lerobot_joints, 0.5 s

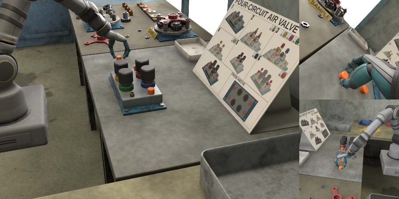R joints -37 31 8 95 -53 43 90, 482 294 22, 0 0 -100, 98 -18 0, 27, tips 13 20 105, 20 59 105, 6 58 106. Torso joints 509. Base. Camera 253 -1029 562, 22 84 -49, 96 -27 -2
{"j1.pos": -37.4, "j2.pos": 30.5, "j3.pos": 7.7, "j4.pos": 95.0, "j5.pos": -52.6, "j6.pos": 43.2, "j7.pos": 89.7, "grip.pos": 33, "thumb_x.pos": 12.6, "thumb_y.pos": 19.5, "thumb_z.pos": 104.7, "index_x.pos": 19.6, "index_y.pos": 59.3, "index_z.pos": 105.2, "middle_x.pos": 5.7, "middle_y.pos": 58.3, "middle_z.pos": 105.7, "t1.pos": 508.6, "forward.pos": 0.0, "left.pos": 0.0, "turn_left.pos": 0.0}

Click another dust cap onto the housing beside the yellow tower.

{"j1.pos": -37.6, "j2.pos": 30.8, "j3.pos": 7.5, "j4.pos": 95.3, "j5.pos": -53.0, "j6.pos": 42.7, "j7.pos": 90.4, "grip.pos": 3, "thumb_x.pos": 12.8, "thumb_y.pos": 22.1, "thumb_z.pos": 104.8, "index_x.pos": 19.6, "index_y.pos": 50.3, "index_z.pos": 105.3, "middle_x.pos": 5.7, "middle_y.pos": 52.4, "middle_z.pos": 105.0, "t1.pos": 508.6, "forward.pos": 0.0, "left.pos": 0.0, "turn_left.pos": 0.0}
